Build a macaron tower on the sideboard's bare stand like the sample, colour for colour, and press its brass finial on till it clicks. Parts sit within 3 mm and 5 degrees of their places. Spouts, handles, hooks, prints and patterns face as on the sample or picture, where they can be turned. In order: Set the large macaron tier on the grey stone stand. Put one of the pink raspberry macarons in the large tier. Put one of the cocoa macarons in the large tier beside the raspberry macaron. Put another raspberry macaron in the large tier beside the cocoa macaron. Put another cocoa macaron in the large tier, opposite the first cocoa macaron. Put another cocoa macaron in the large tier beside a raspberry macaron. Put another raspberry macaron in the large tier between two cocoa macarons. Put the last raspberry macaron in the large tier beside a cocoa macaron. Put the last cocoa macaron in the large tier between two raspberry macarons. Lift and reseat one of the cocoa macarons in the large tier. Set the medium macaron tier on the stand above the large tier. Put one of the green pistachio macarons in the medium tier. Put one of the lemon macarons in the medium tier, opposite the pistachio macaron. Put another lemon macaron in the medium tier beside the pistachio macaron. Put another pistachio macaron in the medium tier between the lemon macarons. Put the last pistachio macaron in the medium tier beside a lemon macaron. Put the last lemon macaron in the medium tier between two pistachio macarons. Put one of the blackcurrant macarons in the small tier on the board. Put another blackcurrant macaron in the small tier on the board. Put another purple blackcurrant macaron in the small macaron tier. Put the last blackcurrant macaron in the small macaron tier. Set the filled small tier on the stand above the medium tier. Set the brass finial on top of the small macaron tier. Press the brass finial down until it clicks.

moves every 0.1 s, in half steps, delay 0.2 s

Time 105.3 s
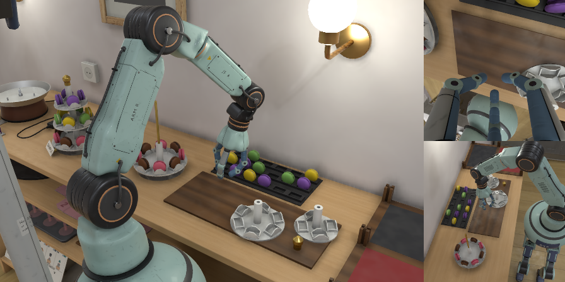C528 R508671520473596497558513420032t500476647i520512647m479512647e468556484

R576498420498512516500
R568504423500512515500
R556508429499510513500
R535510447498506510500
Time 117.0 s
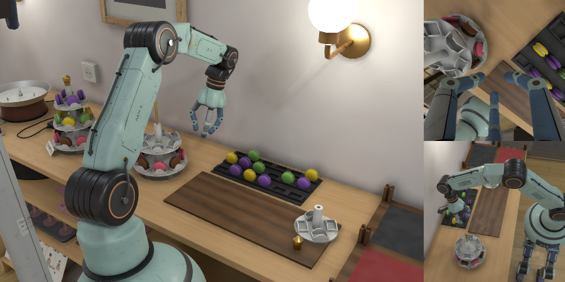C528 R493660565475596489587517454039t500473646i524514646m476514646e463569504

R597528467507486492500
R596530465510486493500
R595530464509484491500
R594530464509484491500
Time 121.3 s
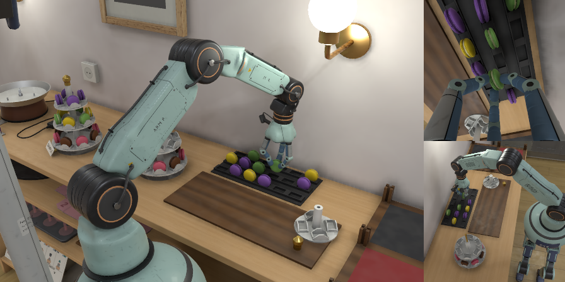C528 R546677545495600502599505511022t500482647i517510647m483509646e490577496

R395468510497462493500
R392470509497462493500
R393470511499464492500i495496498m505499498
R393470511499464492500
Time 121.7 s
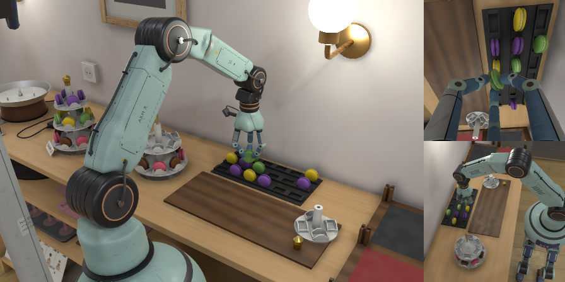C528 R524669547502600499592498538022t500482647i517510647m483509646e471564495

R390470510499464492500
R390472510499464492500
R390472510501464493500
R391472512501464493500
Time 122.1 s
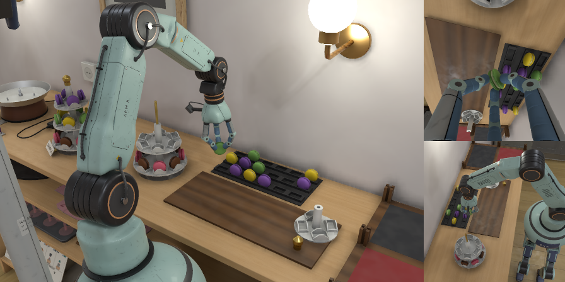C528 R500663549509600500578493562022t500482647i517510647m484510646e454555490

R394474513501464493500
R394478513501464493500
R391478516503464492500
R392482518504466494500
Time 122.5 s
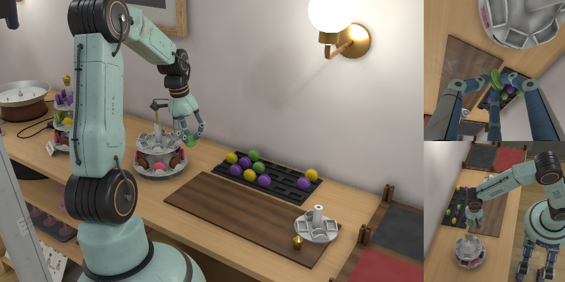C528 R477657552516599505558487581022t500482647i517510647m484510646e440549482

R391486521505466496500
R393490526505466496500
R393494531504466494500
R403496542506466495500
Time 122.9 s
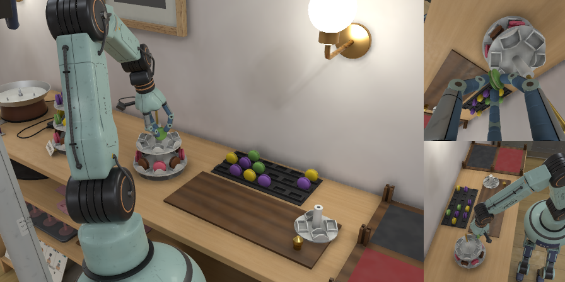C528 R453653556519597512534482592022t500482647i517510647m484510646e431547475

R425496558506466495500
R462498566506466495500
R501504565505468498500
R526510552505476498500
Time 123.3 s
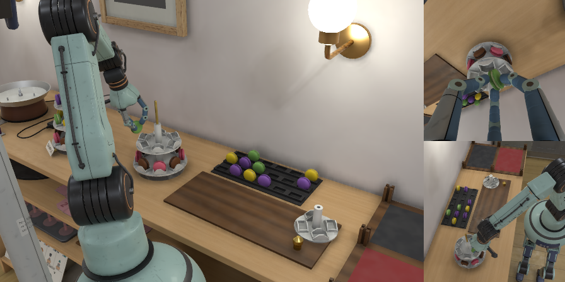C528 R434652567520596521508477597022t500482647i517510647m484510646e426548477

R531512530504486498500
R523508512502492499500
R510504502
R503502501503500501500
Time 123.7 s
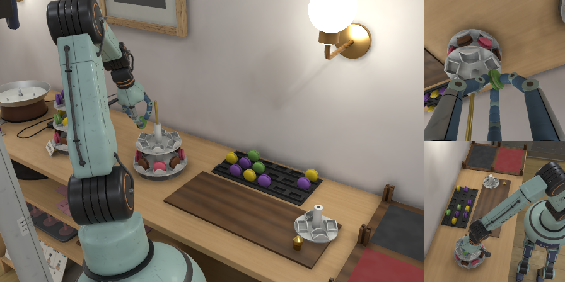C528 R439654576518595526492475596022t500482647i517510647m484510646e427551484

hold
hold
R501508497
R501520497501498502500
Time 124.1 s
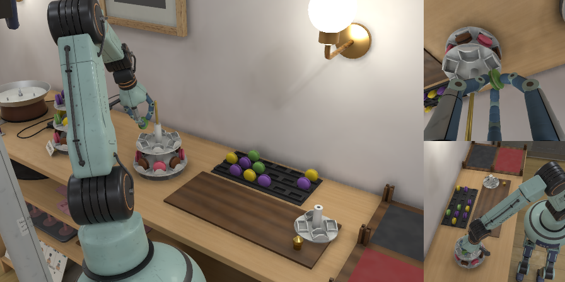C528 R439655576517595528492473596022t500482647i517510647m484510646e427551484

R502532499
R502538499
R500534500m504497499
R500524500
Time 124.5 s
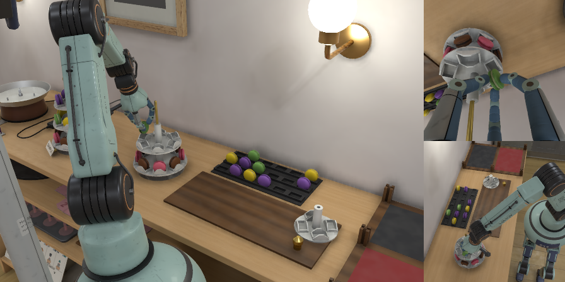C528 R440661576516595528491473596022t500482647i517510647m484510646e427553486

R500514500
hold
hold
hold
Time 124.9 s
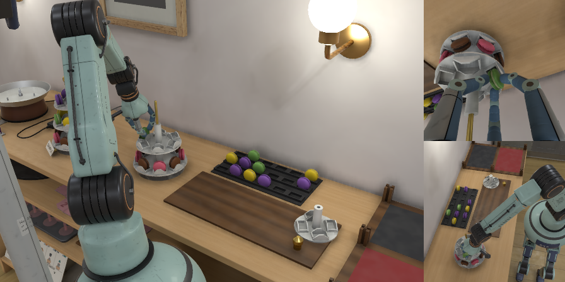C528 R440664576516595528491473596022t500482647i517510647m483510647e427553488

Rt500502499i497498499m502499499
R500498500t500500499i499500500m501500500
Rt500498500i502501500m498501500
Rt500496500i504502500m496502500
Rt500496500
Rt500496500i502501500
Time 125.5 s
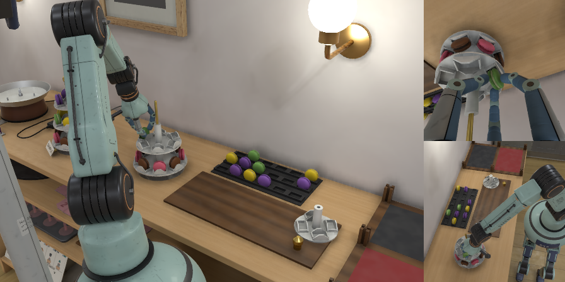C528 R440664576516595528491473596026t500480647i519511647m482510647e427553488

Rt500498500
hold
R500494500
R500482500
R500460504498502501500
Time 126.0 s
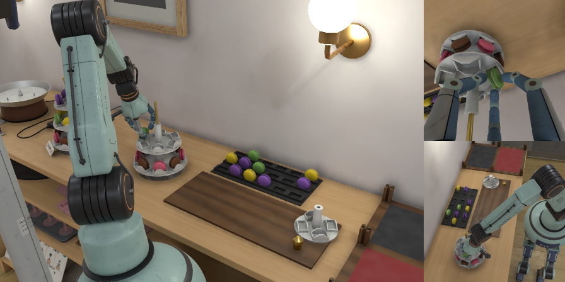C528 R440664576516595528491473596032t500476647i521512647m479512647e427553488

R502434514499506503500
R508420532497512503500
R515418553497516503500
R531426563495518504500
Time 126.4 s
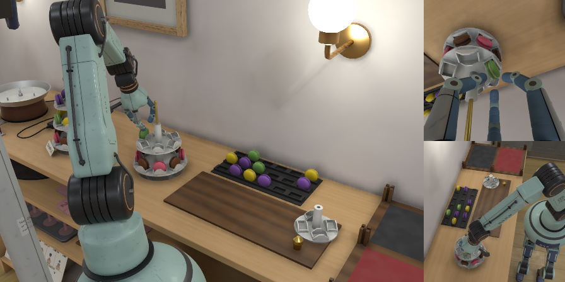C528 R440653578516595527495474596032t500476647i521512647m479512647e428552485

R552434562496520506500
R575454545498520505500
R595478521498516505500
R605500499498514505500
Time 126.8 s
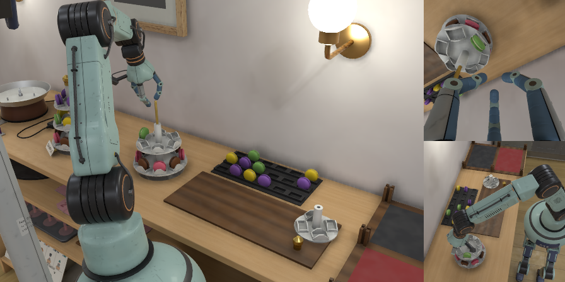C528 R448638591515596522509477597032t500476647i521512647m479512647e433556494

R606516483499512503500
R601528472500510500500
R598534465499510503500
R597538463499510503500
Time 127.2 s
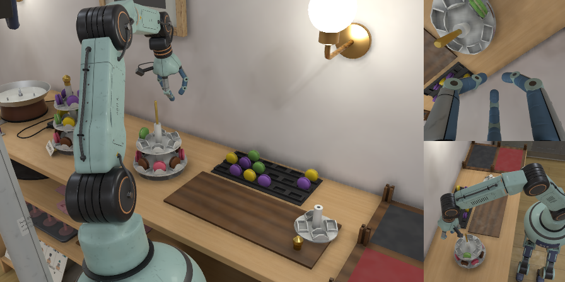C528 R468638591514597519519479596032t500476647i521512647m479512647e439558496

R595540462498508501500
R592540461498508501500
R593538463501508502500
R595540462499508503500
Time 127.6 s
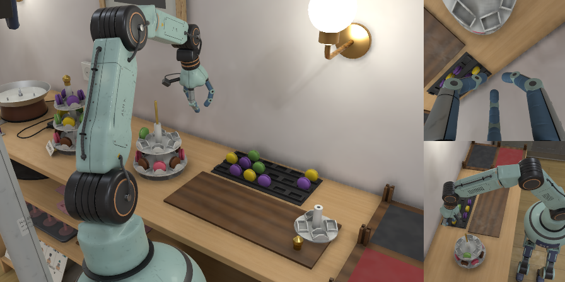C528 R489646583513598517526480594032t500476647i521512647m479512647e448558496

R595538464498510501500
R598538465498510501500
R596538465499510503500
R598538465499510503500
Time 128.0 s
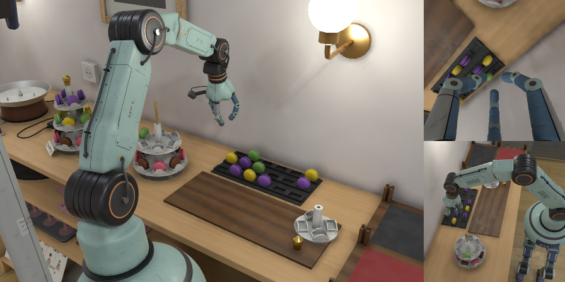C528 R510655575512598516533481593032t500476647i521512647m479512647e458561497

R598536465499510503500
R595536464499510503500
R595538464501510502500
R595538464501512502500
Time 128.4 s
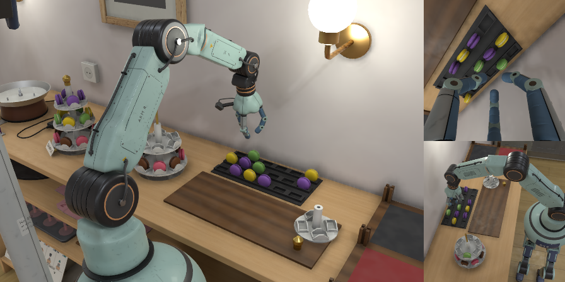C528 R531663567511598514540483590032t500476647i521512647m479512647e471567499

R596536461499512503500
R594536460499510503500
R596538459499510503500
R590536462499510503500
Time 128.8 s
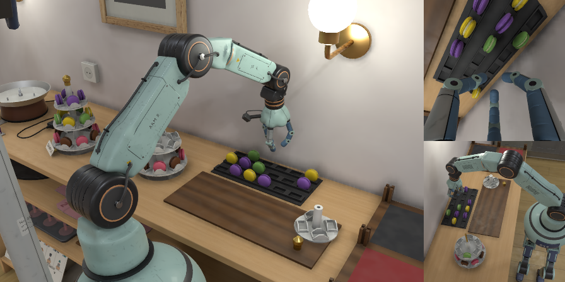C528 R552671559509599513548484586032t500476647i521512647m479512647e485576499

R583532465501510502500
R569526469500510500500
R546516479500506500500
R524508489
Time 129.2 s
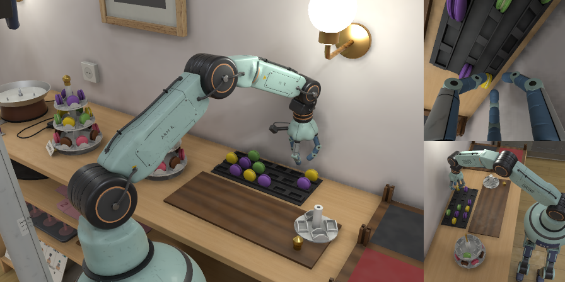C528 R572679551507599512555486583032t500476647i521512647m479512647e500588496

hold
hold
hold
hold
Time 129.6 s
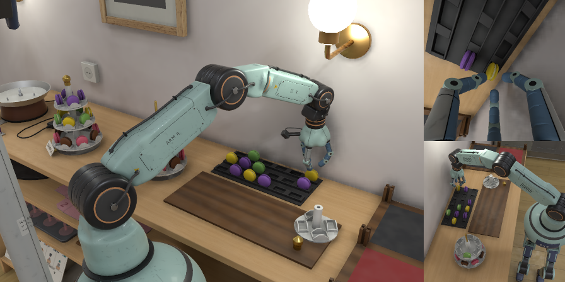C528 R579681548507599511557486581032t500476647i521512647m479512647e504593495

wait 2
R499500503
hold
R500500500
hold
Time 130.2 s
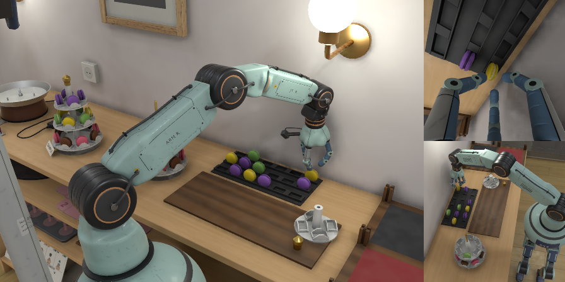C528 R579681548508599511557486581032t500476647i521512647m479512647e504593495

Rt500497500i502501500m498502500
R500506500
R500516500
R500526500
R500530500
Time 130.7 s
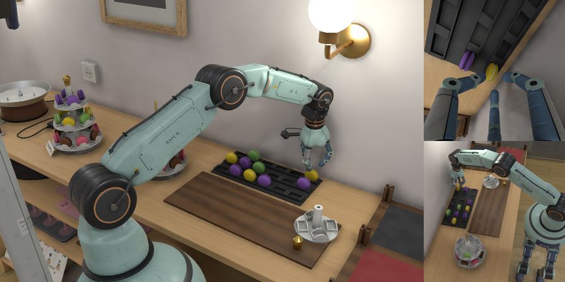C528 R579682548508599511557486581036t500474647i522513647m478513647e504593495

R500528500500502500500
R500520500
R499510498
hold
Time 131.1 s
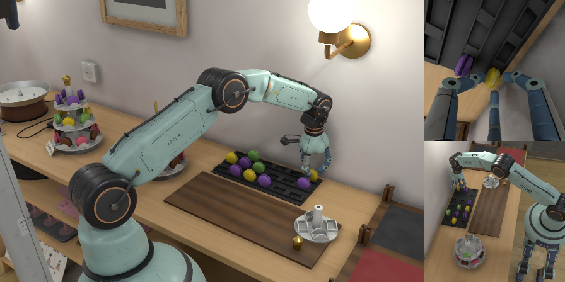C528 R579688548508599511557486581037t500473647i523513647m477514647e505596496

hold
hold
Rt500505500i494497500m505496500
hold
Rt500505500i494497499m505496499
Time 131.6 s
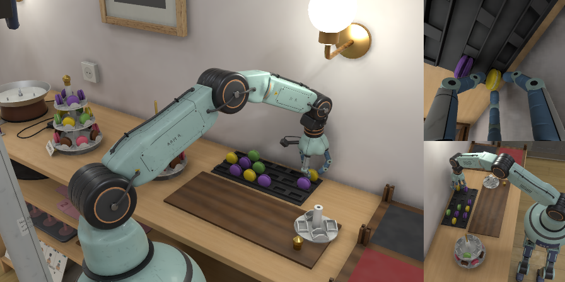C528 R579689548508599511557486581035t500474647i522513647m478513647e505596496

Rt500505500i494497499m506497499
Rt500505500i494497500m506497500
Rt500501500i499499500m502499500
Rt500503498i496497497m504497497
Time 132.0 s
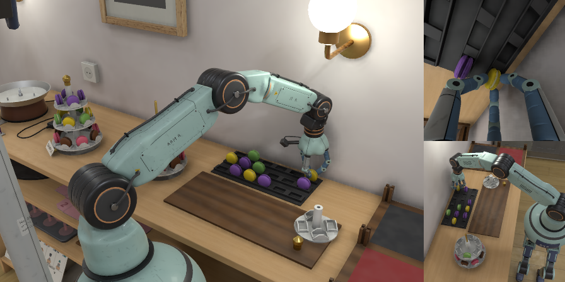C528 R579689548508599511557486581024t500479647i517510647m483510647e505596496

Ri495496497
R500500500i495497497
R500486500i496497498
R498474501500498500500m503498499
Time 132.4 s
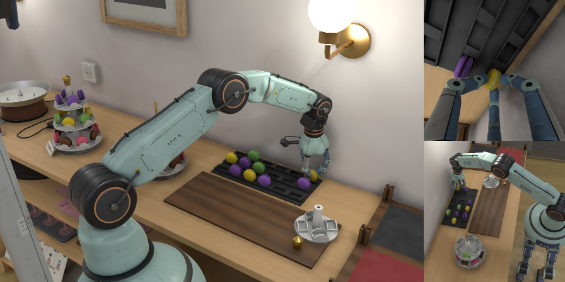C528 R579689548508599511557486581022t500480647i516509647m484509646e505596496

R487470501500488500500
R473470503500478500500
R447470509500470500500
R424472512498464501500
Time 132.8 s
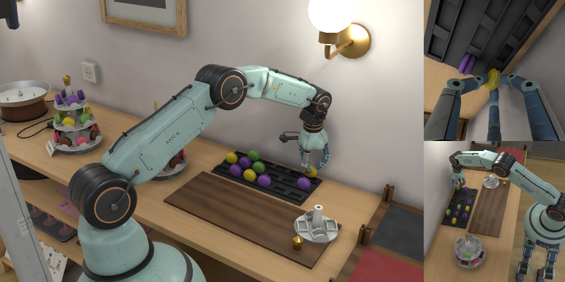C528 R576683548507599512550486585022t500480646i516509647m483509646e503591496

R414474514498462501500
R412476513498462501500
R412476513498462501500
R412476513499462503500
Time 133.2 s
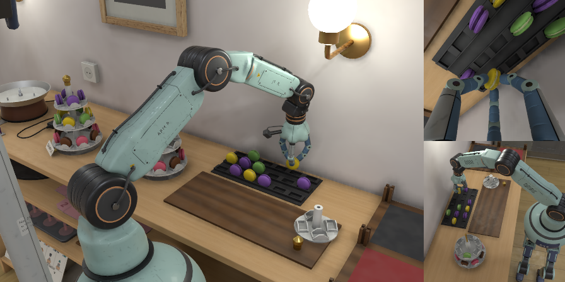C528 R560678550504599513528486595022t500480646i516509647m483509646e495582496

R410476514501462502500
R410476514500462500500
R410476514498462501500
R409476517499462503500
